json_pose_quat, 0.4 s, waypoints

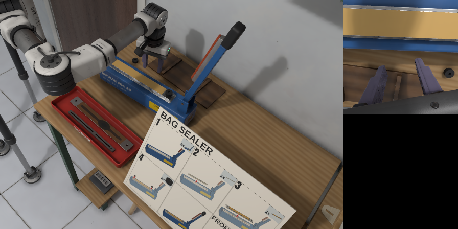R 645 243 907, 0 0 -100, -97 -24 0, 46. Base. Camera 1092 -437 1725, -26 53 -81, 83 55 9
{"arm": {"position": [0.645, 0.243, 0.907], "rotation": [0.002, -0.787, 0.617, -0.001], "gripper": 0.046}, "base": [0.000, 0.000, 0.000]}

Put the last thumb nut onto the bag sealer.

{"arm": {"position": [0.529, 0.301, 0.856], "rotation": [0.003, -0.913, 0.408, 0.001]}}
